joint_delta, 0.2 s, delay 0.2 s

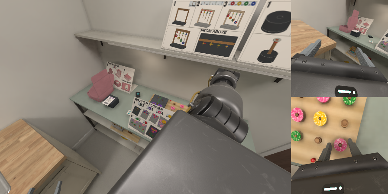R joints 20 83 -113 90 18 -26 -39, 149 -699 40, 25 -33 -91, -80 -61 0, 52. L joints 15 51 -75 93 38 13 -136, 489 256 162, 82 -58 -7, -58 -81 -5, 110. Torso joints 945. Base. Head -48 45. Camera 105 -61 823, 47 -53 -71, -74 -67 0

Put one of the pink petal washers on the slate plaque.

R496490500487502501505500 B500500500
